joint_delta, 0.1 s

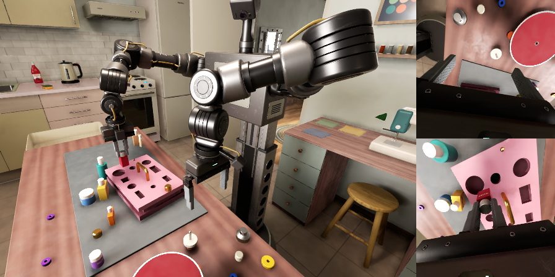R joints 103 17 -116 86 -69 14 75, 576 -170 1007, -1 0 -100, -99 11 1, 21. L joints 112 35 -120 110 -68 11 73, 500 270 1042, 0 0 -100, 100 0 0, 110. Torso joints 811. Base. Camera 788 588 1413, -60 -67 -43, -75 66 2

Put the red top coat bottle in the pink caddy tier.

R474441496427512503472495 L500500500501500500501500 B500500500
